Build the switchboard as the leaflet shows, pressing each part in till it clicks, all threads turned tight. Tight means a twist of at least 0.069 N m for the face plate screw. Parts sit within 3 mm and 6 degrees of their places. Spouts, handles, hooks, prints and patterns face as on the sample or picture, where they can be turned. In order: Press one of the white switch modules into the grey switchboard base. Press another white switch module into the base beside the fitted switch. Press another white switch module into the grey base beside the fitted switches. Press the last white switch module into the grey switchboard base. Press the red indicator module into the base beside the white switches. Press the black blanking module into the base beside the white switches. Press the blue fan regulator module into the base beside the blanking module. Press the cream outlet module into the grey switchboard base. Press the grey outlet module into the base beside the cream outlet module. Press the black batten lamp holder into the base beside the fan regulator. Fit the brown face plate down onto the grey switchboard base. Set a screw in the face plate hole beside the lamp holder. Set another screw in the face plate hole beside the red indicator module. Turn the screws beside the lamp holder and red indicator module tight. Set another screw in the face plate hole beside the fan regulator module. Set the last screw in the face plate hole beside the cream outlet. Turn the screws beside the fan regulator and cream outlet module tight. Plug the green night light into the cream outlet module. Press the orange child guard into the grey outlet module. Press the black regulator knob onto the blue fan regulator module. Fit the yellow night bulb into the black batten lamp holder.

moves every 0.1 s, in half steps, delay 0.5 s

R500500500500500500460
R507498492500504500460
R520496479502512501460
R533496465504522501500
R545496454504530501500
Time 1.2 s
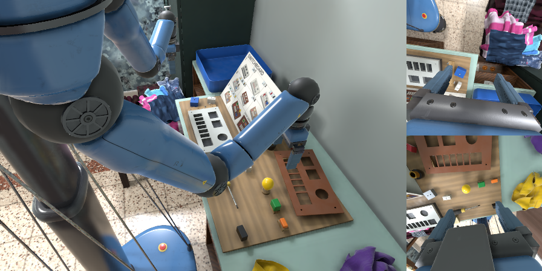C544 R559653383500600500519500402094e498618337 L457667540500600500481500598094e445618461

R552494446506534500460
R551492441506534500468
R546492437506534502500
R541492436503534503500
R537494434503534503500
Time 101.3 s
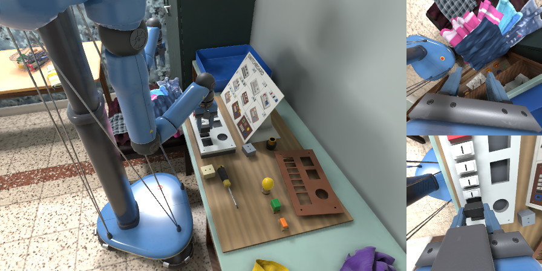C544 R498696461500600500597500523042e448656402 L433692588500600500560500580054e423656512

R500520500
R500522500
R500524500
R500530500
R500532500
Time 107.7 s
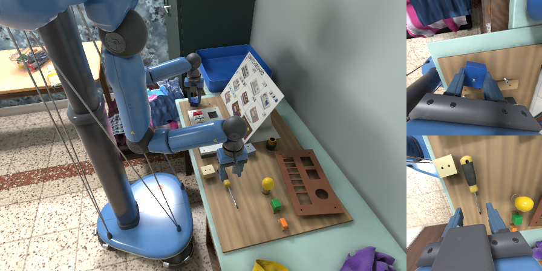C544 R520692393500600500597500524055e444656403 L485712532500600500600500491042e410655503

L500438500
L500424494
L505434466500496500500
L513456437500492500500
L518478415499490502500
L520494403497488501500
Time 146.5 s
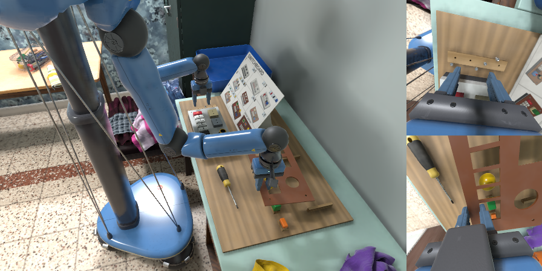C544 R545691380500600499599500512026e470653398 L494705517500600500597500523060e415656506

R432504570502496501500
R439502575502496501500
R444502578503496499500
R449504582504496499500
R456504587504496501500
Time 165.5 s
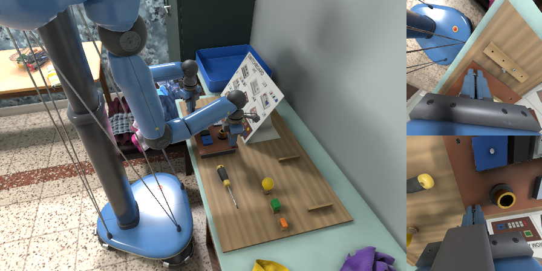C544 R527705446501600500478500598007e457655408 L482705503500600500576500565008e402654509

R500506500502608501500 L502506501500610500500
R500506500502610501500 L502506501500610500500
R499506502500610500500 L502506501500610500500
R499506502499610502500 L502506501500608500500
R499506502501610503500 L502506501500598500500
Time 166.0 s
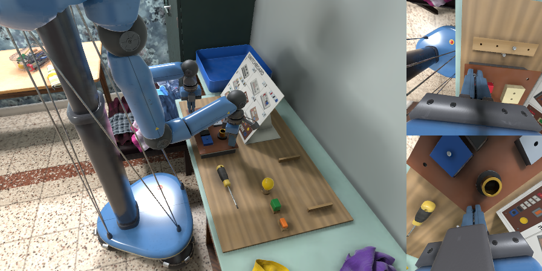C544 R527705445501600500542500591007e458655408 L481705503500600500600500506008e402654509

R501506503500610500500 L502506501500582500500
R502506501500610500500 L502506501500548500500
R502506501502610501500 L502506501500518500500
R502506501502610501500
R502506501500610500500
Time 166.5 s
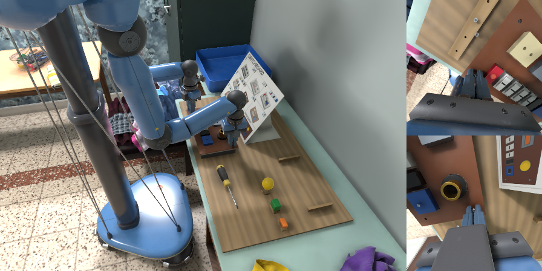C544 R527705445500600500600500499007e458655408 L481705503500600500550500413008e402654509

R502506501500610500500
R502506501500610500500
R502506501500610500500
R502506501500610500500
R502506501500610500500
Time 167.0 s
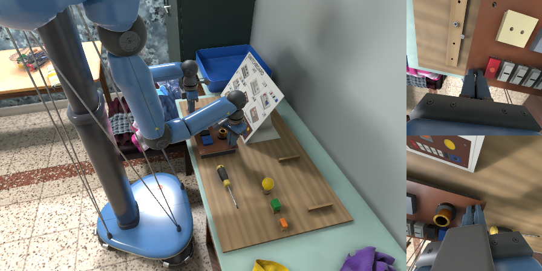C544 R527705445500600500558500419007e457655408 L481705503500600500529500404007e402654509

R502506501500610500500
R502506501500610500500
R502506501500610500500
R502506501500610500500
R502506501500610500500
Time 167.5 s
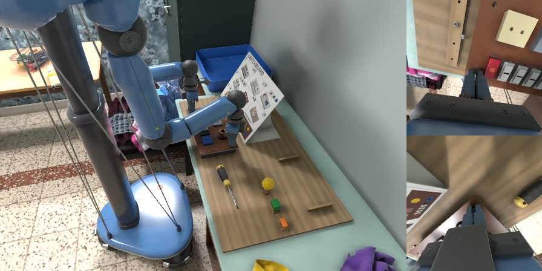C544 R527705446500600500459500409007e458655408 L481705503500600500529500404007e402654509

R500506500500610500500
R500506500500606500500
R500506500500586500500
R500506500500562500506 L502506501500500500505
R500506500500534500500
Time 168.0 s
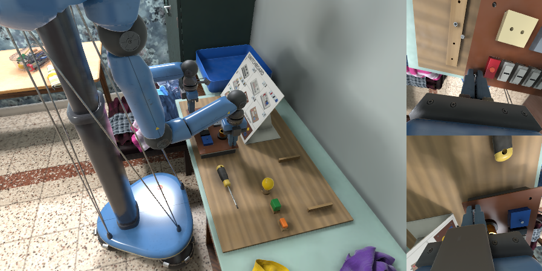C544 R527705446500600500400500500007e458655408 L481705503500600500529500404007e402654509

hold
hold
hold
hold
hold
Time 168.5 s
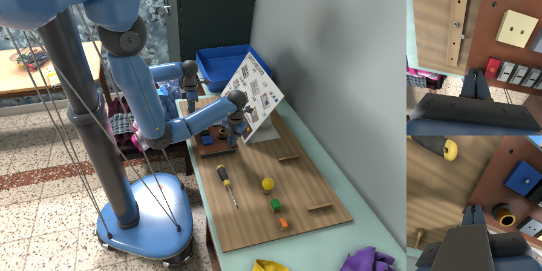C544 R527705446500600500422500563007e458655408 L481705503500600500529500404007e402654509

hold
R500500500500454500500 L498484499500482500500
R500500500500408500500 L500470500500462500500
R500500500500392500500 L500480500500432500500
R500500500500390500500 L500494500500406500500
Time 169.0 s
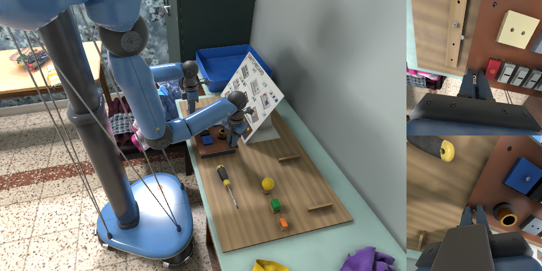C544 R527706446500600500424500564013e458655408 L482706503500600500529500404012e402654509

R500498500500392500500 L500500500500394500500
R500498500500392500500 L500500500500392500500
R500500500500392500500 L500500500500392500500
R500500500500392500500 L500500500500392500500
R500500500500392500500 L500500500500392500500
